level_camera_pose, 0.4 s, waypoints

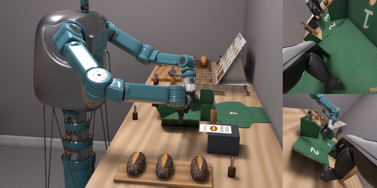R 177 533 1485, 15 92 36, 35 -39 85, 28, tips 17 18 106, 16 78 107, 6 43 74. L 238 578 1771, 7 100 0, -12 1 99, 64, tips 13 9 124, 13 -95 126, 6 -45 64. Base. Camera 593, 0 28 96, 100 0 0
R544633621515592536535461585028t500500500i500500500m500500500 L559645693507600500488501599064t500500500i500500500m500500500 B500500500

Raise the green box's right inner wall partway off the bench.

R544644617508598520538478590028t500499500 L559649694505600501488500599049t502490502i503503501
